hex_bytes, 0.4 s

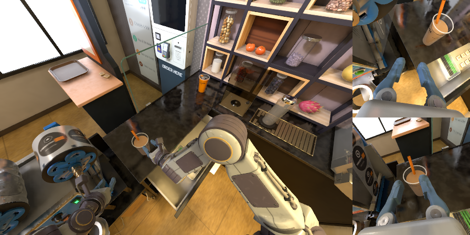R -127 534 250, -67 32 67, 71 0 71, 30. L -275 543 95, -13 71 70, 98 0 18, 24. Base. Camera 957, 0 79 62, 100 0 0

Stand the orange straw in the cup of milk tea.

done
